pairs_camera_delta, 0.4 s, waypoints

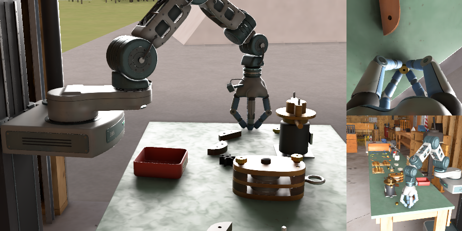R 253 27 1557, 0 97 25, 13 -25 96, 21, tips 0 -21 156, 19 0 155, 0 19 155, -20 0 155. Base. Camera 449, 0 -97 -26

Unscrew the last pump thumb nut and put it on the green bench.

position x=+0 y=+2 z=+1 rotation rx=+0.1 ry=-0.4 rz=-0.2 grip=-2 index index_x=-1 index_y=+0 index_z=-1 middle middle_x=+0 middle_y=+0 middle_z=+0 ring ring_x=+0 ring_y=+0 ring_z=-1 | base forward=+0 left=+0 turn_left=+0.0
